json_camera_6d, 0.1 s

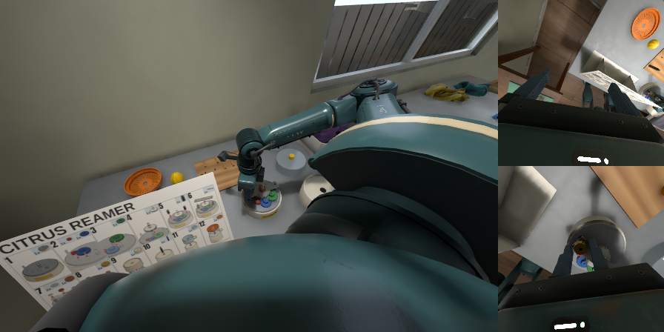R -1 85 568, -1 67 74, 17 -73 66, 32. L -552 39 140, 0 67 74, 74 -50 45, 110. Base. Head -42 48. Camera 1382, 0 -67 -74
{"right": {"position": [-0.001, 0.085, 0.568], "rotation": [-0.986, -0.129, 0.103, 0.165, -0.730, 0.663], "gripper": 0.032}, "left": {"position": [-0.552, 0.039, 0.140], "rotation": [-0.671, -0.551, 0.497, 0.742, -0.499, 0.448], "gripper": 0.110}, "base": [0.000, 0.000, 0.000], "head": [-0.734, 0.838]}

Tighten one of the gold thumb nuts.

{"right": {"position": [-0.001, 0.085, 0.568], "rotation": [-0.930, -0.279, 0.238, 0.366, -0.688, 0.626], "gripper": 0.000}, "left": {"position": [-0.552, 0.039, 0.140], "rotation": [-0.671, -0.551, 0.497, 0.742, -0.499, 0.448], "gripper": 0.110}, "base": [0.000, 0.000, 0.000], "head": [-0.733, 0.838]}
